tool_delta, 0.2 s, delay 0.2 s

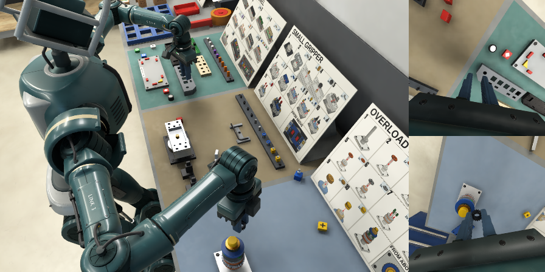R 32 771 497, 2 100 -1, 61 0 79, 20. L -130 827 1213, 0 100 1, -58 -1 82, 20. Base. Camera 938, -5 69 72, 100 7 0

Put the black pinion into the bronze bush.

R593550510500501485481
